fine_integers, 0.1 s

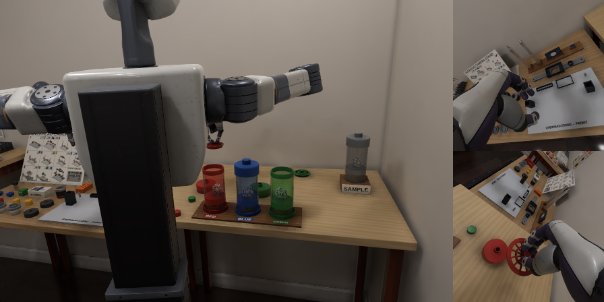R 566 -143 1036, 1 0 -100, 26 97 0, 6, tips 15 37 124, 23 58 125, 6 60 125, -10 41 57, -22 41 51. L 467 390 1093, 1 0 -100, -100 0 -1, 32, tips 15 -24 124, 24 -70 125, 6 -70 125, -10 -40 66, -22 -39 60. Base. Camera -709 -190 1391, 95 0 -30, -2 -100 -5
56635,-14339,103585,4116,31016,-20,631,1535,3733,12401,2310,5761,12471,564,5966,12498,-1023,4142,5672,-2170,4122,5130,46678,39000,109294,-22123,22193,-124,3159,1478,-2354,12398,2374,-7004,12541,619,-7022,12527,-1028,-3997,6581,-2178,-3872,5983,0,0,0

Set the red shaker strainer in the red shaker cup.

50994,-14163,104984,2903,31237,21,0,1638,5211,11893,2173,5060,12199,554,5193,12190,-1041,4154,5676,-2128,4110,5148,46677,38997,109309,-22119,22184,-116,3139,1496,-2395,12396,2373,-7039,12498,615,-7092,12527,-1035,-3995,6571,-2149,-3866,5987,-3,-3,1
